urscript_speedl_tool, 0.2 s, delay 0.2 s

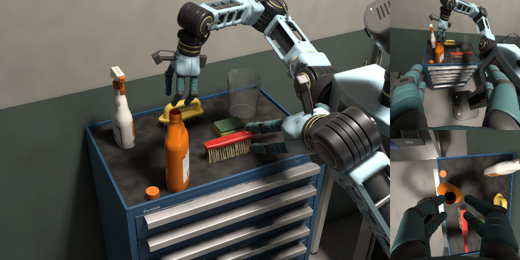R -54 672 1131, -22 97 1, -33 -8 94, 32, tips 19 -24 130, 19 24 130, -19 24 130, -19 -24 130. L 158 494 719, -17 49 85, 96 -13 26, 112, tips 19 66 131, 19 -66 131, -19 -66 131, -19 66 131. Camera 962, -1 57 82, 100 1 0

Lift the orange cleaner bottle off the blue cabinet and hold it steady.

speedl(in_tool([0.003, -0.004, 0.086, 0.06, -0.24, 0.02]), a=5) # right
rq_move(221) # right
set_thumb([0.000, 0.048, 0.004]) # right
set_index([0.000, -0.017, 0.007]) # right
set_middle([0.000, -0.017, 0.007]) # right
set_ring([0.000, 0.021, 0.007]) # right
speedl(in_tool([-0.001, 0.000, -0.002, 0.00, 0.00, 0.00]), a=5) # left
rq_move(0) # left
set_thumb([0.000, 0.000, 0.000]) # left
set_index([0.000, 0.000, 0.000]) # left
set_middle([0.000, 0.000, 0.000]) # left
set_ring([0.000, 0.000, 0.000]) # left
